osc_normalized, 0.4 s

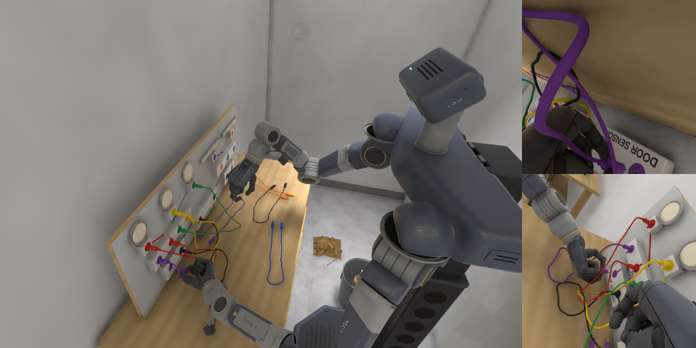R 502 -76 236, 4 -3 -100, 54 84 0, 10, tips 17 29 106, 18 66 108, 7 43 74, -10 40 66, -21 39 60. L 651 135 77, 98 -17 8, 10 85 52, 1, tips 17 -34 106, 18 -56 108, 6 -45 63, -10 -43 56, -22 -42 51. Base. Camera 302 626 878, 16 -79 -59, -98 -21 2

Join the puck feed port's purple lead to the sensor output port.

[0.000, 0.000, 0.000, 0.000, 0.000, 0.000, 0.77, 0.000, 0.000, 0.000, 0.000, 0.000, 0.000, 0.000, 0.000, 0.000, 0.000, 0.000, 0.000, 0.000, 0.000, 0.000, 0.107, -0.006, -0.001, 0.000, 0.000, 0.000, 1.00, 0.000, 0.000, 0.000, 0.000, 0.000, 0.000, 0.000, 0.000, 0.000, 0.000, 0.000, 0.000, 0.000, 0.000, 0.000, 0.000, 0.000, 0.000]
